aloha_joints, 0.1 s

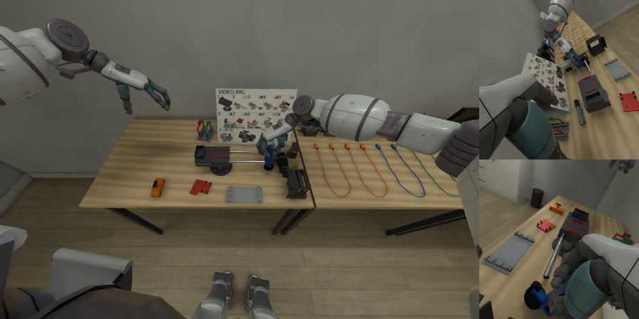R joints 82 39 -97 87 119 -60 -60, 594 -67 109, -21 -1 -98, -14 99 2, 19, tips 23 37 152, 32 67 150, 9 87 157. L joints 93 79 -87 99 119 -66 -57, 579 444 327, 2 0 -100, -35 94 0, 119, tips 21 14 152, 30 -130 154, 6 -130 154. Torso joints 567. Base. Head 8 54. Camera 101 10 718, 58 8 -81, 14 -99 0
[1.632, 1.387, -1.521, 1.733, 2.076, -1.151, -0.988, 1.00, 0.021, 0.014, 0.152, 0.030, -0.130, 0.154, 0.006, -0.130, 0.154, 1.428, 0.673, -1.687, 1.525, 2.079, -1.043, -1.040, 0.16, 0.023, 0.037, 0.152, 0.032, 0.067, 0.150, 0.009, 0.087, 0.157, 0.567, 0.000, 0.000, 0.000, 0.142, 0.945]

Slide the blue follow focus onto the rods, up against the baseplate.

[1.630, 1.386, -1.522, 1.731, 2.077, -1.151, -0.990, 1.00, 0.021, 0.014, 0.152, 0.030, -0.130, 0.154, 0.006, -0.130, 0.154, 1.428, 0.671, -1.687, 1.523, 2.080, -1.045, -1.039, 0.02, 0.023, 0.062, 0.143, 0.032, 0.063, 0.150, 0.008, 0.060, 0.147, 0.567, 0.000, 0.000, 0.000, 0.143, 0.945]
